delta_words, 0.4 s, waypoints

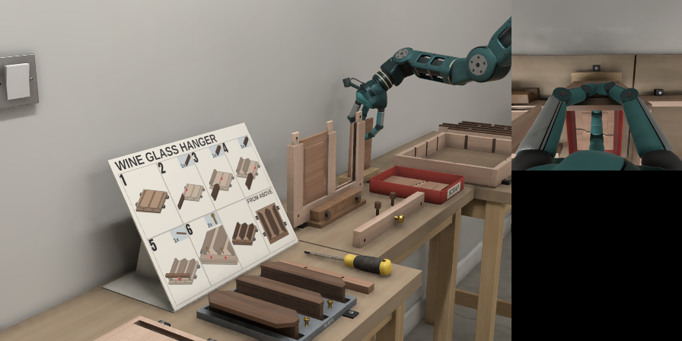R 301 425 1980, -27 94 20, 89 17 43, 8, tips 0 -7 152, 6 3 152, -20 11 152. Base. Camera 574, 0 26 96, 100 1 0

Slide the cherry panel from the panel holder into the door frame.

R up 10 tipaway 0 close 8t500511494i485491490m517490492 B500500499
